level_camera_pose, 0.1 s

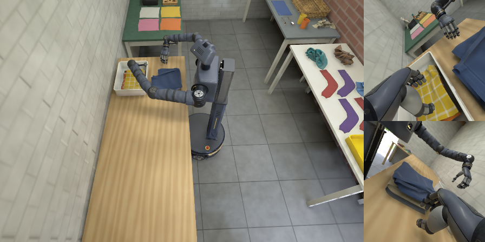R -167 1359 1560, -5 93 -35, -14 -36 -92, 32, tips 15 23 125, 23 70 128, 4 71 127, -13 71 123, -30 72 112. L -400 1247 1283, -4 100 -1, 11 0 -99, 58, tips 15 -10 124, 21 -83 125, 4 -83 125, -12 -84 121, -27 -85 109. Base. Camera 1423, -1 85 53, 100 1 0
R458840640495593465486464408032t500500500i500500500m500500500r500500500l500500500 L400812571496600499511500401058t500500500i500500500m500500500r500500500l500500500 B500500500

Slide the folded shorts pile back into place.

R458832641494594468481467407027t500503499i498497498m501496498r501497498l502498498 Lt500499500
